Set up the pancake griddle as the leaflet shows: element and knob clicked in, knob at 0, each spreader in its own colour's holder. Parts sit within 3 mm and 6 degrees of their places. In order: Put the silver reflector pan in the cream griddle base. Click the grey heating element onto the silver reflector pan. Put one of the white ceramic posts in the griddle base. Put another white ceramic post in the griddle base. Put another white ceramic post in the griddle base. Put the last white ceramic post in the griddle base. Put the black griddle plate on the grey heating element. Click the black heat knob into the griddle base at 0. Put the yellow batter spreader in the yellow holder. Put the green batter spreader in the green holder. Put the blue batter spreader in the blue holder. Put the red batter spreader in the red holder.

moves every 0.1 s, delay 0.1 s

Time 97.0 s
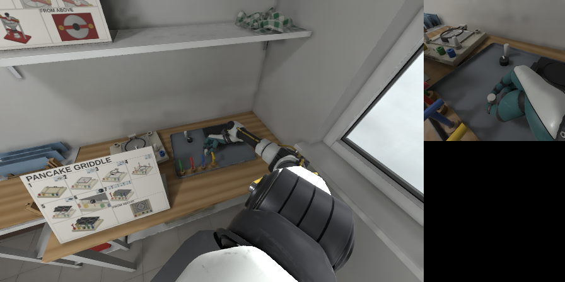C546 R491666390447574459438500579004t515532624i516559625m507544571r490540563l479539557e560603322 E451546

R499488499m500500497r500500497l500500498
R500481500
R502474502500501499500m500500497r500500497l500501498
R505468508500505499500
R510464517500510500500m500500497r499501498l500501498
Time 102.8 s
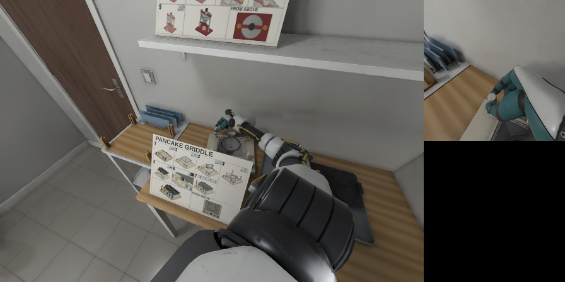C546 R505653424433574498497500600005t515532624i516559625m507545562r490543556l478542551e562598324 E451546

Rt503513496
hold
hold
R499498499500500499500
R499500499499500498500
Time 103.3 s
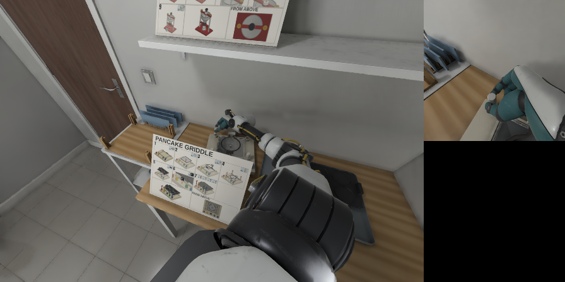C546 R505653423433574498497500600005t516532624i516559625m507545562r490543556l478542551e562598324 E451546

R499502499
R499503499499500499500
R499503499
R499503498
R499503498
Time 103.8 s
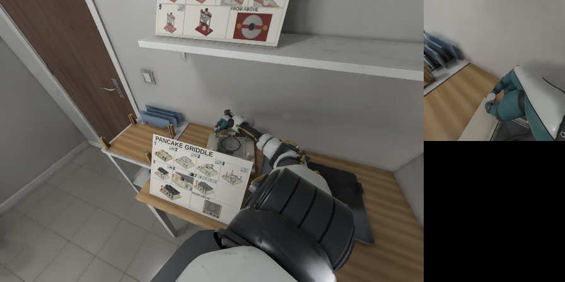C546 R505655424434575497497502600005t517532624i516559625m507545562r490543556l478542551e560600324 E451546

R499503498
R499504498t501512496
R499504498
R500503498
R500503498
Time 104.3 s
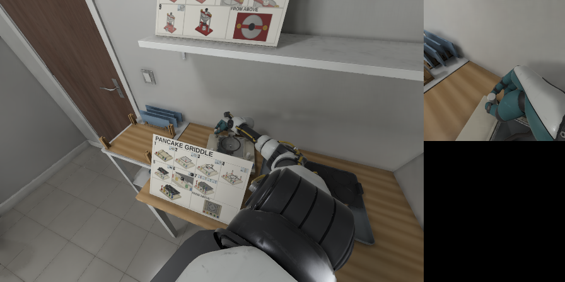C546 R505658424435575497497501600005t516532624i516559625m507545562r490543556l478542551e558601324 E451546

R500502498
R499500498
hold
hold
Rt500506498i501494498
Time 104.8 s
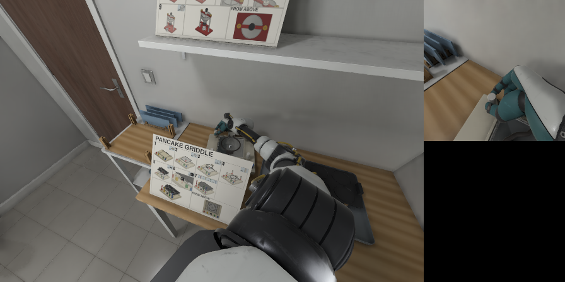C546 R505659424434575497497501600005t516532624i516559625m507545562r490543556l478542551e558602324 E451546

Rt500499500i500499500
Rt500498500i500502500
Rt500496500i499504500
Rt500491500i499511500m500500502r500499502l500499501
Ri499511500m500497504r500496503l500498505
